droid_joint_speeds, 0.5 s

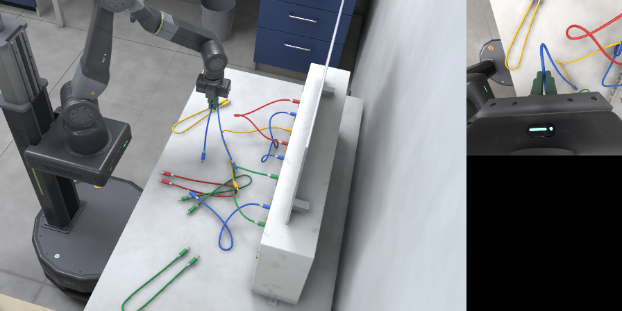R joints -32 28 94 3 57 -61, 463 191 954, 0 5 -100, 100 3 0, 5. Torso joints 430. Base. Camera 805 -1040 2190, -13 64 -76, 96 27 6

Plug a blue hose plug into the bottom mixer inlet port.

[-0.05, 0.23, 0.14, 0.02, -0.37, 0.02, 1.00, 0.000, 0.000, 0.000, 0.000]
